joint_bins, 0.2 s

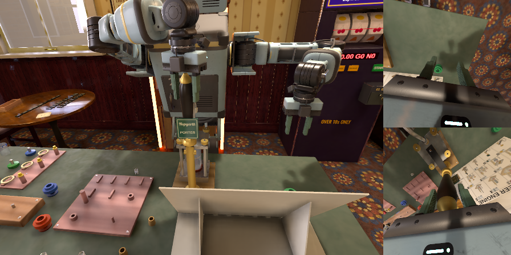R joints 131 2 -89 71 -72 97 -87, 489 44 1149, 1 0 -100, 38 92 1, 52. L joints 116 89 -99 127 88 -86 34, 344 420 961, 0 0 -100, 7 100 0, 50. Torso joints 454. Base. Camera 1042 137 1346, -87 -13 -47, -12 99 -5

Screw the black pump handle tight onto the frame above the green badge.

128 127 128 126 129 129 126 27 128 128 128 128 128 128 128 116 128 128 128 128
